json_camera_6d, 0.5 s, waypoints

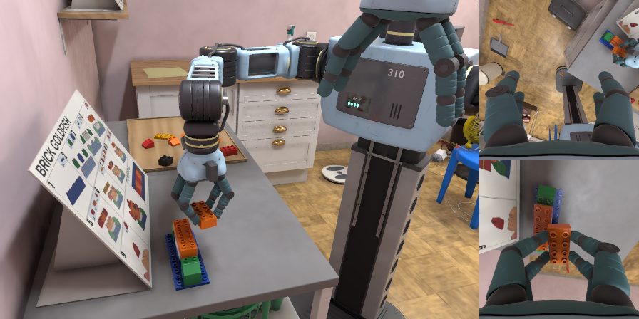R -72 99 681, -4 90 44, 88 -18 44, 25, tips 19 -20 130, 19 21 131, -19 21 131, -19 -20 131. L 163 -72 390, -4 89 45, -75 -32 58, 112, tips 19 66 131, 19 -66 131, -19 -66 131, -19 66 131. Base. Camera 511, 4 -89 -45
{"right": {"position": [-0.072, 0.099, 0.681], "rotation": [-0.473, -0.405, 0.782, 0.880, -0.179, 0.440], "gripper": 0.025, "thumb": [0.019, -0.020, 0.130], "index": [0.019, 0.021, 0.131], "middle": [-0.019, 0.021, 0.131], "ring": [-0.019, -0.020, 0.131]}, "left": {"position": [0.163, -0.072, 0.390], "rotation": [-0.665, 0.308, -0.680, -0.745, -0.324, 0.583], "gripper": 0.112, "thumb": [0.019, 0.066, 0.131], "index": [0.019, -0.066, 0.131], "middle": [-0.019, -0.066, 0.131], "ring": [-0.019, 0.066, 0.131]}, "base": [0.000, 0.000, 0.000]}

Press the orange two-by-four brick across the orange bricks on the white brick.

{"right": {"position": [-0.071, 0.102, 0.677], "rotation": [-0.474, -0.406, 0.781, 0.880, -0.180, 0.440], "gripper": 0.010, "thumb": [0.019, -0.002, 0.124], "index": [0.019, -0.010, 0.116], "middle": [-0.019, -0.010, 0.116], "ring": [-0.019, 0.010, 0.116]}, "left": {"position": [0.164, -0.066, 0.384], "rotation": [-0.665, 0.310, -0.679, -0.746, -0.326, 0.581], "gripper": 0.112, "thumb": [0.019, 0.066, 0.131], "index": [0.019, -0.066, 0.131], "middle": [-0.019, -0.066, 0.131], "ring": [-0.019, 0.066, 0.131]}, "base": [0.061, 0.079, -0.176]}
